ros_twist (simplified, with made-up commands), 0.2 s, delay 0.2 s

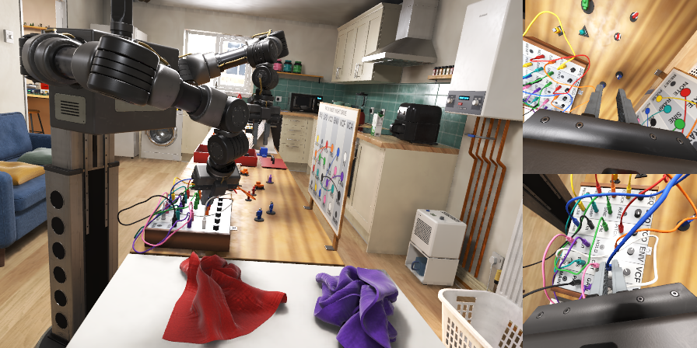R 430 -74 910, -44 37 -82, 64 77 0, 9. L 435 235 1042, 3 -4 -100, 77 64 0, 26. Base. Camera 908 -865 1215, -37 90 -23, 91 40 10

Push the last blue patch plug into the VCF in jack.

right_twist: {linear: {x: 0.001, y: 0.000, z: -0.010}, angular: {x: 0.00, y: 0.00, z: 0.00}}
right_gripper: {position: 0.000}
left_twist: {linear: {x: -0.002, y: 0.002, z: -0.002}, angular: {x: 0.00, y: 0.00, z: 0.00}}
left_gripper: {position: 0.026}
cmd_vel: {linear: {x: 0.000, y: 0.000}, angular: {z: 0.00}}
